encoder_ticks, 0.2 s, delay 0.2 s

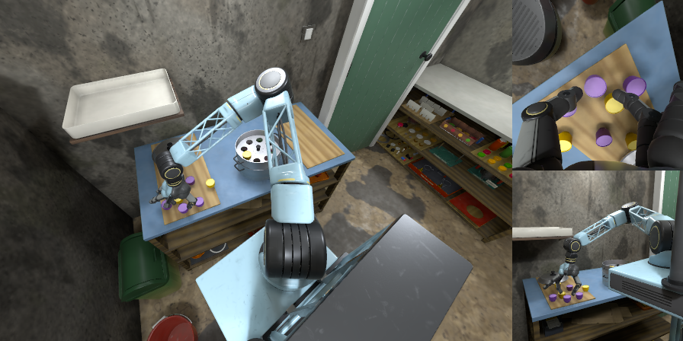R joints 40 74 70 125 -90 57 42, 572 165 75, 5 13 -99, 75 65 12, 53, tips 0 -39 176, 30 125 157, 0 37 178, -30 124 157. Torso joints 552. Camera -1 158 925, 48 -37 -80, -61 -79 0
2500,2891,2845,3471,1028,2697,2524,53,0,-39,176,30,125,157,0,37,178,-30,124,157,552

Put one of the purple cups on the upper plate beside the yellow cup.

2490,2919,2816,3462,989,2688,2535,47,0,-37,176,30,122,159,0,33,178,-30,122,159,553
